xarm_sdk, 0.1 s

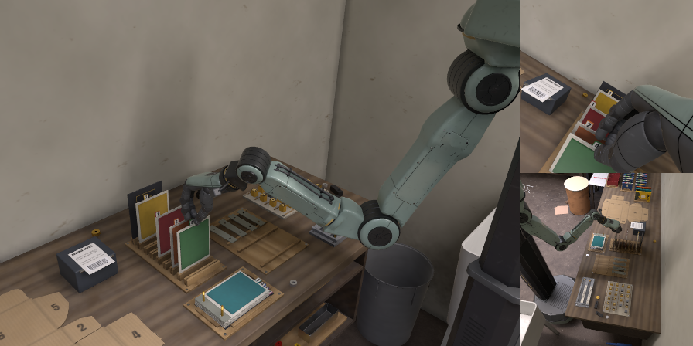R 516 456 190, 15 17 -97, 96 20 19, 7, tips 20 43 149, 31 70 150, 8 69 150, -13 48 80. Base. Camera -426 928 899, 71 -51 -48, -57 -82 3
arm.set_servo_cartesian([516.5, 455.7, 190.2, 169.2, -7.9, 103.3])
arm.set_gripper_position(54)
arm.move_thumb(19.8, 43.0, 148.8)
arm.move_index(30.8, 69.6, 150.2)
arm.move_middle(8.0, 69.1, 149.6)
arm.move_ring(-13.2, 48.3, 80.0)
base.move(0.0, 0.0, 0.0)

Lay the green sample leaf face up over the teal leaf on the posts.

arm.set_servo_cartesian([517.9, 456.2, 171.0, 169.2, -7.8, 103.3])
arm.set_gripper_position(58)
arm.move_thumb(19.9, 42.7, 148.9)
arm.move_index(30.4, 69.3, 150.5)
arm.move_middle(8.0, 70.0, 150.3)
arm.move_ring(-13.2, 48.3, 80.1)
